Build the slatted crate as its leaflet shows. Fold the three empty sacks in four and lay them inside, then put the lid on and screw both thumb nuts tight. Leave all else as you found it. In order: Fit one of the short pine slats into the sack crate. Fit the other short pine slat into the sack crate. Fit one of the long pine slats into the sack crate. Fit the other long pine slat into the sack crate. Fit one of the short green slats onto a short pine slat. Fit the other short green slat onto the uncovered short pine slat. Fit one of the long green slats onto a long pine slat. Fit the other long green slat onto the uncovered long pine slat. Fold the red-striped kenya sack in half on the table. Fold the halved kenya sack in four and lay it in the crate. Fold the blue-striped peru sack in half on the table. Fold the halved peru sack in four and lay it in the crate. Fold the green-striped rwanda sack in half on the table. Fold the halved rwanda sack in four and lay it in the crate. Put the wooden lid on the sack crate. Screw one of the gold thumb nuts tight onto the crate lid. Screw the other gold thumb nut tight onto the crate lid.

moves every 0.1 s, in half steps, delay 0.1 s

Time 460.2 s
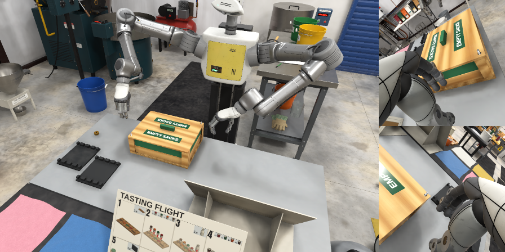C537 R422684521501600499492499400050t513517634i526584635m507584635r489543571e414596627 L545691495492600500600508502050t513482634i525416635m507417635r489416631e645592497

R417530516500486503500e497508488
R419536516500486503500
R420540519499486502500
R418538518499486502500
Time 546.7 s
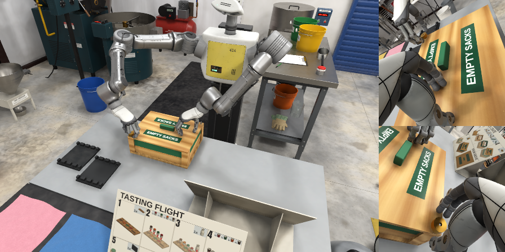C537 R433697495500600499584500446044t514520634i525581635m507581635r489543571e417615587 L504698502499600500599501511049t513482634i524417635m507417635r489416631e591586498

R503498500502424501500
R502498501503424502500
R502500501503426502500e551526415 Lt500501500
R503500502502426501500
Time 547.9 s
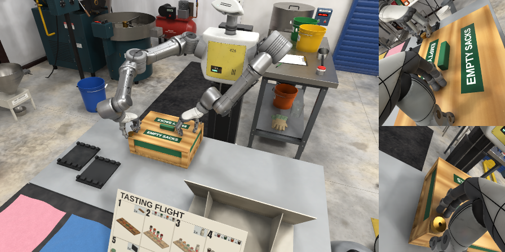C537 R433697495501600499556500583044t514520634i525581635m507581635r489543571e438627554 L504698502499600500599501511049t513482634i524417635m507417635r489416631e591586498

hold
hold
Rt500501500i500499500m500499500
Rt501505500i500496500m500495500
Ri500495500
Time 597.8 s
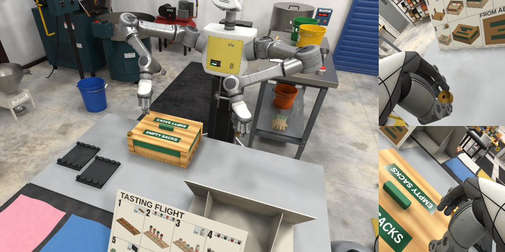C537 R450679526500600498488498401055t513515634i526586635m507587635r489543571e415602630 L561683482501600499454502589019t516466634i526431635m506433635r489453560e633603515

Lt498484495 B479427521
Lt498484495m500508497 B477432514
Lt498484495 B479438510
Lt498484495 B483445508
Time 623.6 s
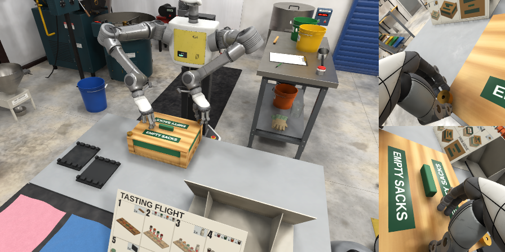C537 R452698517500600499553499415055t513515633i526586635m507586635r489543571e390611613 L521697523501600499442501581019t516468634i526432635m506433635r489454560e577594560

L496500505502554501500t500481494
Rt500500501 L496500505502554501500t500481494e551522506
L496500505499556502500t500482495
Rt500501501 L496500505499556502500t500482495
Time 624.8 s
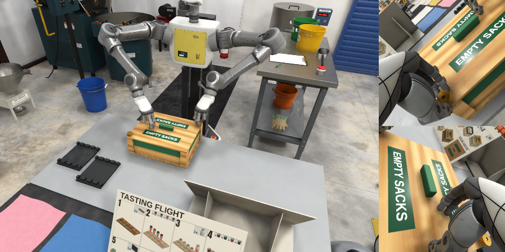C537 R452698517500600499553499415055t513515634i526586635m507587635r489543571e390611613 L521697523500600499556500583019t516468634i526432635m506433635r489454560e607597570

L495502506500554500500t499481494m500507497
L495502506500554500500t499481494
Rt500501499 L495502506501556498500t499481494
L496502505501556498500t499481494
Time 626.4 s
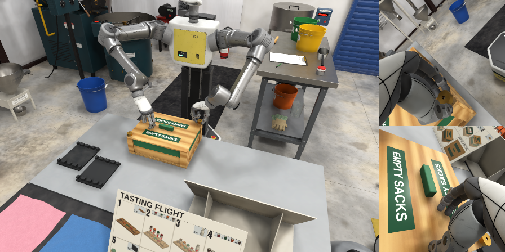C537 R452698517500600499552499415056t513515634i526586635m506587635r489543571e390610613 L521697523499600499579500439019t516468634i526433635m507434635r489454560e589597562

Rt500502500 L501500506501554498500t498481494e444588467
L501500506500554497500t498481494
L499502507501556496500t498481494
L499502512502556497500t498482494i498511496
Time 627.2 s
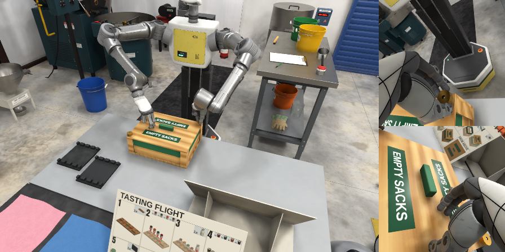C537 R452698517500600499552499415055t513515634i526586635m507586635r489543571e391610613 L521697523500600500515500401019t516467634i526432635m507433635r489454560e573606557

L501502516502558497500t497482494
L499502514502556497500t497482494
L500502513501556498500t497482494
L500502513501550498500t497482494
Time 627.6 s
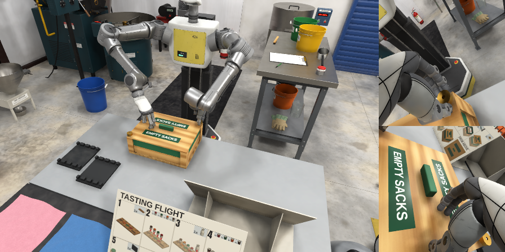C537 R452698517500600499552499415054t513516634i526586635m507586635r489543571e391610613 L521697522500600500470500405019t516467634i526432635m507433635r489454560e565606556

L501500511500540497500t497482494
Rt500501500 L500500510500526497500t497482494
L500500510501512498500t497482494
Lt497482494
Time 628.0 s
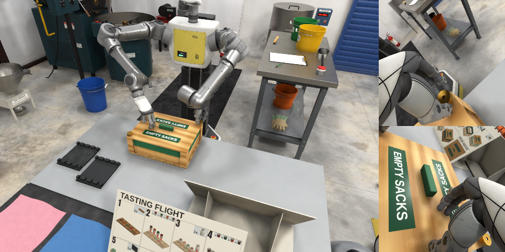C537 R452698517500600499552499415054t513516634i526586635m507586635r489543571e391610613 L521697522500600499444499417019t516467634i526432635m507433635r489454560e560604556

Lt497482494
Lt497482494
Rt500501500 Lt498491498i499506499m500504499
L500502510t500501500i500501500m500501500
Rt500501500 Li500499500m500499500
Rt500499500
Lt500500499i500499500m500499500
Lt500501500i500499500m500499500
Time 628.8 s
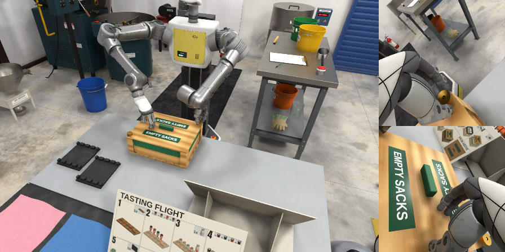C537 R452698517500600499553499415055t513515634i526586635m507586635r489543571e391610613 L521697522500600500444499417023t515470634i526430636m507431635r489454560e560604556

Lt499505500i500495500m500494500
Lt499508500i500492499m500489499r500502505
Lt499509500i500491500m500489500r500501506
Lt499505500r500501506
Lr500501506
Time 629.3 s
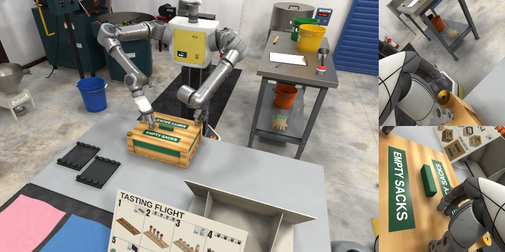C537 R452698517500600499553499415055t513515634i526586635m507586635r489543571e391610613 L521697522500600499444499417041t514478634i526421635m507420635r489455565e560604556

hold
Lr500501503
hold
hold
Lr500500501
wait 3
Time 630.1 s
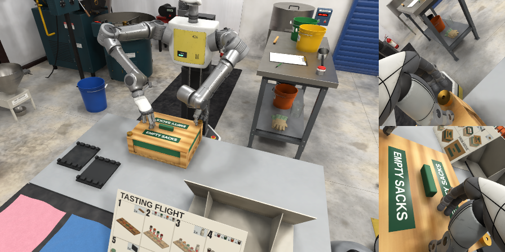C537 R452698517500600499553499415055t513515634i526586635m507586635r489543571e391610613 L521697522500600499444499417044t514479634i526420636m507419635r489456571e560604556

L500504513
L502504514
hold
hold
hold
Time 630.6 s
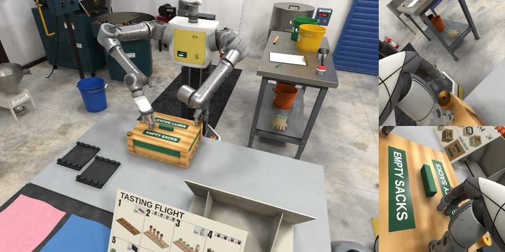C537 R452698517500600499553499415055t513515634i526586635m507586635r489543571e391610613 L521697523500600500443499417044t514479634i526420636m507419635r489456572e561604556

L500502510501486498500
L500504513501470498500
L502504514503450500500
L502504514503436500500
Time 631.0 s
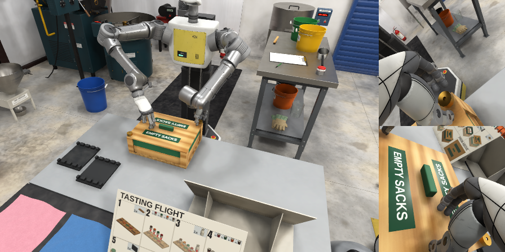C537 R452698517501600499552499415055t513515634i526586635m507586635r489543571e391610613 L521697523500600500457500410044t514479634i526420636m507419635r489456572e562604556

L499504514503430500500e518558493
Rt500499500 L498504516503428500500e519550495
L499502514500428500500e525546494
L499502512500428500500e537548498
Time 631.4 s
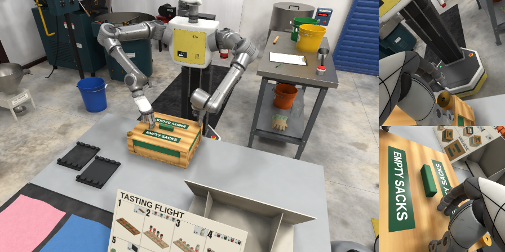C537 R452698517500600499553499415055t513515634i526586635m507586635r489543571e391610613 L521697523500600500508500400044t514479634i526420636m507419635r489456572e571606556

L499502507500426500500e537546498
Rt500499501 L501502506502424501500
L501502506499426502500
Rt500499501 L500502503499426502500
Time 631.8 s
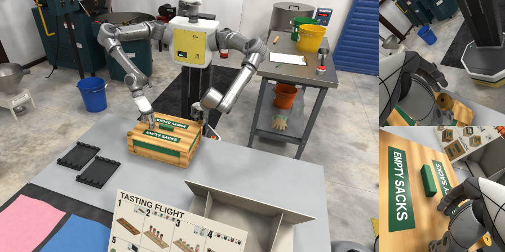C537 R452698517501600499553499415055t513515634i526586635m507586635r489543571e390610613 L521697524500600500558500419044t514479634i526420636m507419635r489456572e585606559

L499500502500426500500
L498500503500424500500e531514509
L499500504499424502500
L499500504499426502500
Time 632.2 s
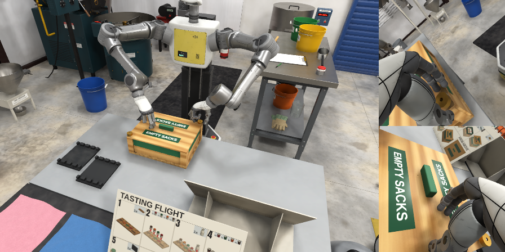C537 R452698517500600499553499415055t513515635i526586635m507586635r489543571e390610613 L521697524500600500592500461044t514479634i526420636m507419635r489456572e598602564

Rt500498499 L500502503498426499500
L498500503498426499500
L496500505498426499500
L496500505498426499500
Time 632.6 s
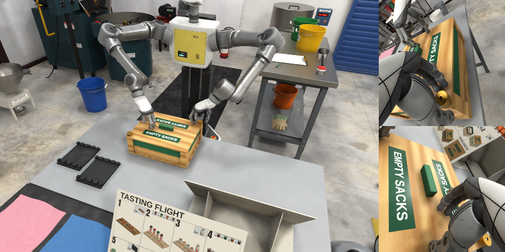C537 R452698517500600499553499415055t513515634i526586635m507586635r489543571e390611613 L522697523500600500600500507044t514479634i526420636m507419635r489456572e605596569

L494500505498426499500
L494498505498428499500
L492498504497430500500e455492483
L495500504497432500500e468512480
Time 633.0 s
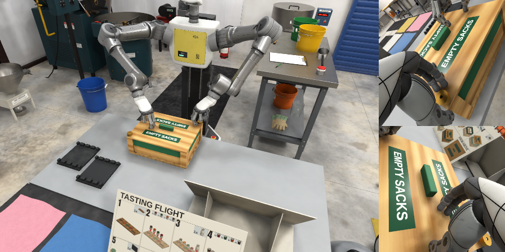C537 R452698517501600499553499415055t513515634i526586635m507586635r489543571e390611613 L521697523499600500578500563044t514479634i526420636m507419635r489456572e598584570

L499502504498430499500e474526478
R500508510t500498501 L499502504498428499500e475536473
L499504507500426497500e476546469
L497502508500426497500e476556466
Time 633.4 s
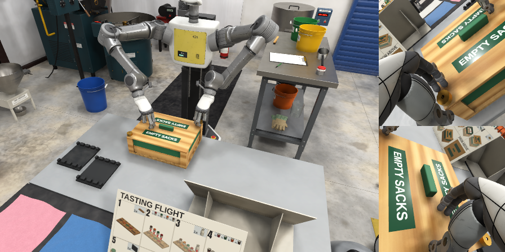C537 R452698517500600499552499415055t513515634i526586635m507586635r489543571e390611613 L522697523499600500536501593044t514479634i526420636m507419635r489456572e593583569

L494504508500426500500e474564465
L495504506500426500500e471570465
L495504506501426498500e466568466
L495502506501426498500
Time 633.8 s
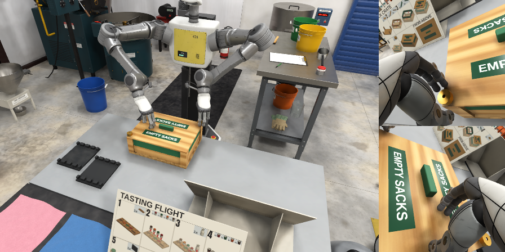C537 R452698517500600499552499415055t513515634i526586635m507586635r489543571e391611613 L522697523499600499490500599044t514479634i526420636m507419635r489456572e590591564

L495502506500426497500
L492502507500426497500
L492502507501426498500e436526481
L494500505500426500500e439528483
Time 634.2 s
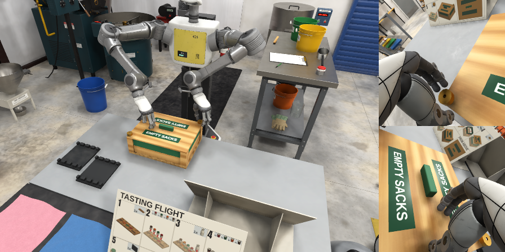C537 R452698517500600499552499415055t513515634i526586635m507586635r489543571e391610613 L522697523500600499440500580044t514479634i526420636m507419635r489456572e579596560

L494500505500438500500e453530486
L492502507502454501500e464532487
L494502505503472500500e477530490
L496500505
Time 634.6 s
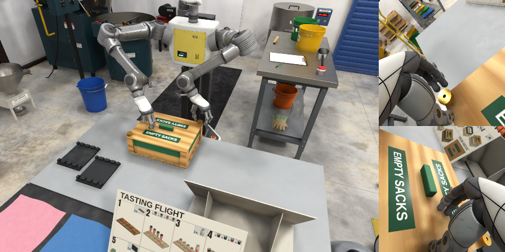C537 R452698517500600499552499415055t513515634i526586635m507586635r489543571e391610613 L521697523499600499410500544044t514479634i526420636m507419635r489456572e570596559

Rt500498499
hold
hold
hold
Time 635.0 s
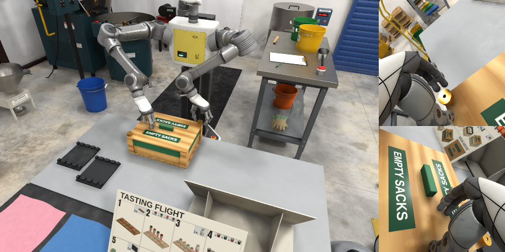C537 R452698517500600499553499415055t513515633i526586635m507586635r489543571e391611613 L522697523500600500409500542044t514479634i526420636m507419635r489456572e569596559

Rm500501500
L496500502
Rt500498501
hold
L496500505
hold
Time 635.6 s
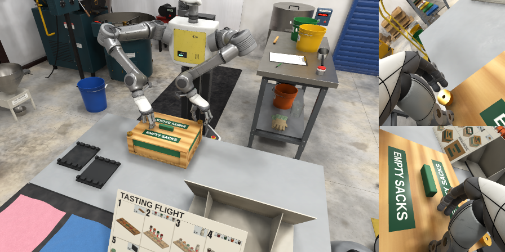C537 R452698517501600499553499415055t513515634i526586635m507587635r489543571e390611613 L521697523500600500409500542044t514479634i526420636m507419635r489456572e569596559

Lt500498500i500504500m500503500
Lt501494500i500507500m500506500
Lt501491500i500510500m500509500
Lt502489500i500506500m500511500
Lt501491500i499506500m500505500
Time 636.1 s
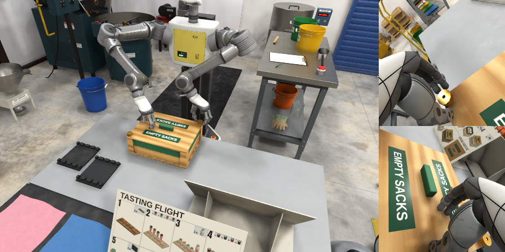C537 R452698517500600499553499415055t513515634i526586635m507587635r489543571e391611613 L521697523500600500409500542032t515474634i526426636m507425635r489456572e568596559

Lt500497500i500505500m500505500
Lt500498499i499503499m500502499r500500499
Lt500491497i499506498m500504498r500500497
Lt501487496i499507497m500505497
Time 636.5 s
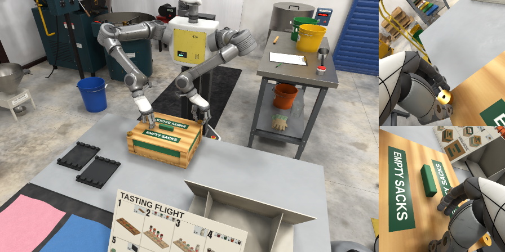C537 R452698517500600499553499415055t513515634i526586635m507587635r489543571e391611613 L521697523500600500409500542022t515469634i526431636m507432635r489456571e569596559

Rt500499500 Lt501488496i499506498m500504498r500500497
Lt501487496i499508498m500505498r500500497
Lt501487496r500500497
Lt501488497r500500497
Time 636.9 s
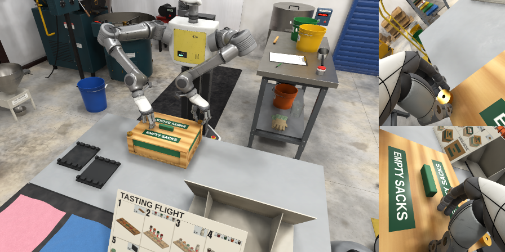C537 R452698517500600499553499415055t513515634i526586635m507587635r489543571e391611613 L521697523500600500409500542020t516468633i526431635m507432635r490456567e568596559

Rt500499501 Lt501487497r500500497
Lt501487497r500499497
L496500505500504500500t501486497r500499497
Rt500498500 L496500505500514500500t501486496m500506498
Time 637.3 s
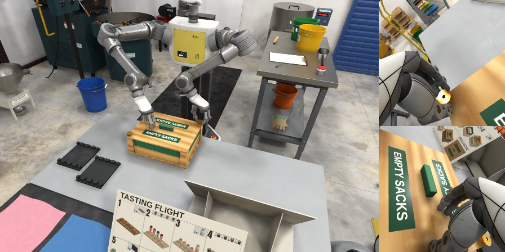C537 R452698517500600499553499415055t513515635i526586635m507587635r489543571e391610613 L521697523500600500409500542020t516468634i526431636m507432635r490456563e568596559

L496500505500528500500t501486496i498509497r500499498
L496500505500542500500t501486496
L498500503500550500500t501486496m499506498r499499499
L496500505500554500500t501485495i499510497r499499499
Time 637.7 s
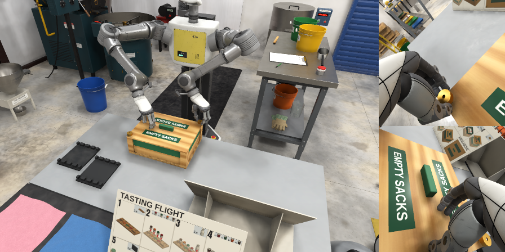C537 R452698517500600499553499415055t513515634i526586635m507587635r489543571e391610613 L521697523500600500422500562020t516467634i526431635m507432635r489454561e572596559

L496500505499556502500t501485495e542516502
L496502505499556502500t501484495m500506498
L496500505500556500500t501484495
L496500505500554500500t501483495i498511497m500507497
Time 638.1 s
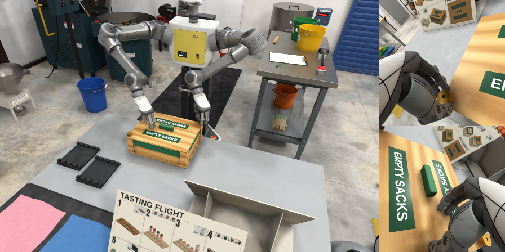C537 R452698517500600499553499415056t513515634i526586635m507587635r489543571e391610613 L521697523500600500453500588019t516467634i526431635m506433635r489454560e580595561

L496500505500554500500t501483495e545518507
L496500505500554500500t501483495m500508497
L494500505500556500500t501483494
L494502505502556501500t501483494
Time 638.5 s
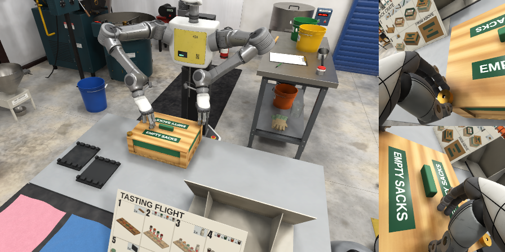C537 R452698517500600499553499415056t513514634i526586635m507587635r489543571e390611613 L522697523501600499486501599019t516467634i526431636m506433635r489454560e590595563

L496500505502556501500t500483494e546518513
Rt500500499 L496500505502554501500t500482494m500507497
L495502506500554500500t500483494e543528510
L495500506500554500500t500482494e538532509
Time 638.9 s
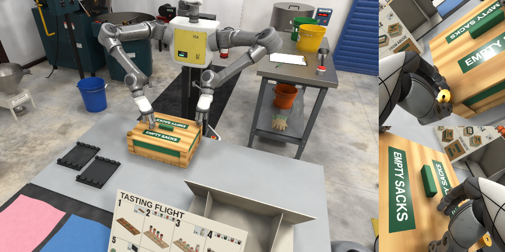C537 R452698517500600499553499415056t513514634i526586635m507587635r489543571e390611613 L522697523501600500532500595019t516467633i526431636m506433635r489454560e601596567

Rt500501500 L496500505502556501500t500482494e525520507
L496500505502556501500t500482495
Rt500502501 L496500505502554501500t500482495
L495502506500554500500t500482495
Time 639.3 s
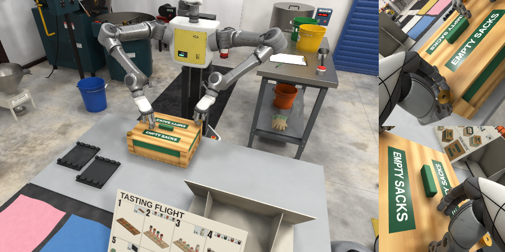C537 R452698517500600499553499415057t513513633i526586635m507587635r489543571e390611613 L521697523500600499567500574019t516467634i526432636m507433635r489454560e608597570

L495502506500556500500t500482494
Rt500502500 L497502508502556501500t500481494
Rt500503500 L498502506503554500500t500481494m500506498
L496502505501554498500t500482494e412472470
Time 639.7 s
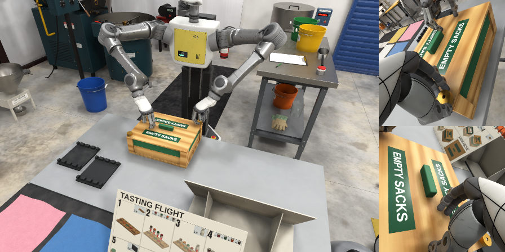C537 R452698518500600499553499415057t513514634i526586635m507587635r489543571e390611613 L521697523499600499591501542019t516467634i526432636m507433635r489454560e606592571

L496500505500554500500t500482494
L498500506501556498500t500481494e436518465
L498502506501556498500t500481494
Rt501503500 L499502507502554497500t500481494e454552462
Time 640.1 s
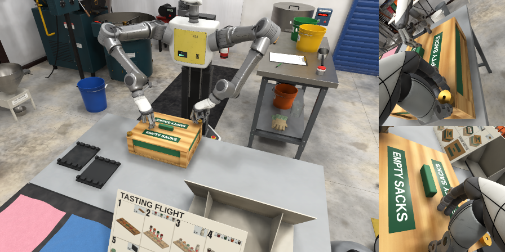C537 R452698518500600499552499415056t513514634i526586635m507587635r489543571e390610613 L521697523499600499600501502019t516468634i526432636m507434635r489454560e596585569

Rt501504500 L499500507501554498500t500481494e464566462
L501502506501556498500t500481494e465576460
L501502506501556498500t500481494e462578461
L501500506501554498500t500481494e462584461
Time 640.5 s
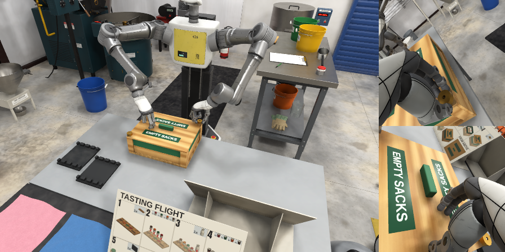C537 R452698518500600500552499415056t513514634i526586635m507587635r489543571e390610613 L521697523499600499593500462019t516468634i526432636m507434635r489454560e591590565

Rt501504500 L501500506501554498500t500481494e461588462
L502500504502554497500t500481494e453588463
Rt501505500 L502502504501554496500t500481494e447590464
L501502506500554497500t499482494e444586467
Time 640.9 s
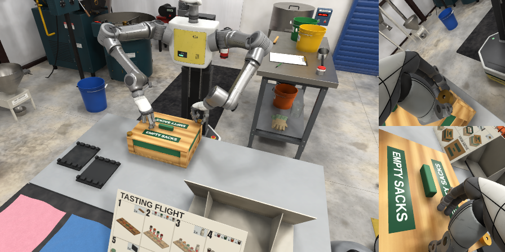C537 R452698518500600499552499415056t513514634i526586635m507587635r489543571e390610613 L521697523499600500570500429019t516467634i526432636m507433635r489454560e588599561

L502502507501554498500t499482494
L502502507501556498500t499482494
L503502510502556497500t499482494
L501502511502556497500t499483494
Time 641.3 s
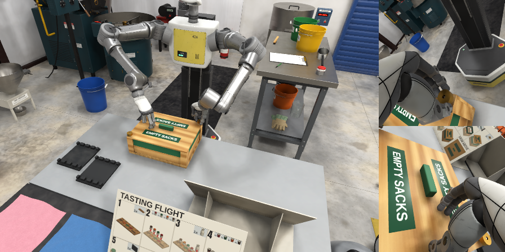C537 R452698518500600499552499415055t513515634i526586635m507587635r489543571e390610613 L521697523499600499536500407019t516467634i526431636m507433635r489454560e581605558

L502502514502556497500t499483494
L501502516501558498500t499483494
L501504516501558498500t499482494
L501502516501558498500t499482494
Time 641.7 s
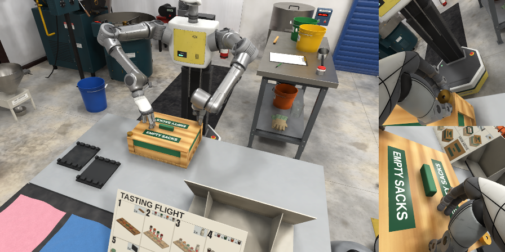C537 R452698518500600500552499415054t513516634i526586635m507587635r489543571e391610613 L521697523499600500497500400019t516467634i526431636m507433635r489454560e572606556

Rt500502499 L501502516502556497500t499483494
L500502513501556496500t499483494e428534495
Rt500501499 L501502511500552497500t499482494
Rt500501500 L500500510500542497500t499482494
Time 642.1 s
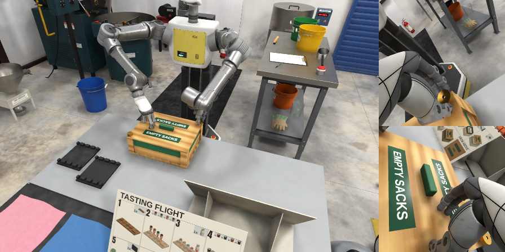C537 R452698518500600499552499415054t513516633i526586635m507587635r489543571e391610613 L521697523500600500463500407019t516467633i526431636m507433635r489454560e563605556

L500500510501528498500t499482494
Rt500500501 L500502510500514500500t499482494
L500502510500506500500t498483494
Lt498483494
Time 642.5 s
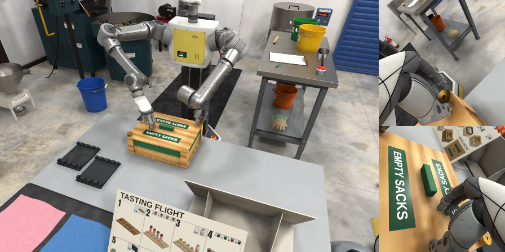C537 R452698517501600499552499415054t513516633i526586635m507587635r489543571e390610613 L521697523500600500444500417019t516467633i526431636m507433635r489454560e559603557

Rt500499500 Lt498482495
Lt499489497i499507498m500504498
Lt500498500i500501500m500501500
Lt500501500i500499500m500499500
Rt500498501 L500502510
Li500499500m500499500
